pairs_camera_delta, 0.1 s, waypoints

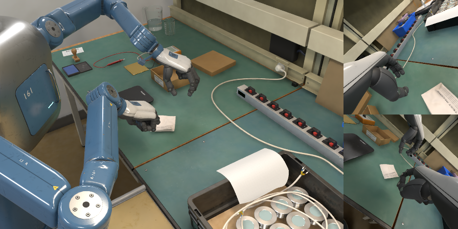R -115 76 1291, 9 78 62, 79 -43 44, 0, tips 46 111 134, 41 155 173, 7 57 91, -14 54 84, -31 53 77. L 45 -100 1437, 16 80 58, -98 6 20, 45, tips 22 -33 176, 33 -100 178, 9 -100 178, -14 -57 94, -30 -55 85. Camera 921, -6 -79 -60

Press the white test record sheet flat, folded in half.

R: position x=-2 y=+0 z=+0 rotation rx=-0.5 ry=-0.8 rz=-0.1 thumb thumb_x=+1 thumb_y=+0 thumb_z=+1 index index_x=+1 index_y=+0 index_z=+0 middle middle_x=+0 middle_y=+0 middle_z=+0 ring ring_x=+0 ring_y=+0 ring_z=+1 little little_x=+0 little_y=+0 little_z=+0 | L: position x=+2 y=-4 z=+1 rotation rx=+0.0 ry=+0.2 rz=+0.0 grip=+1 thumb thumb_x=+1 thumb_y=+1 thumb_z=+0 index index_x=+0 index_y=+0 index_z=+0 middle middle_x=+0 middle_y=+0 middle_z=+0 ring ring_x=+0 ring_y=+1 ring_z=-1 little little_x=+0 little_y=+0 little_z=+0
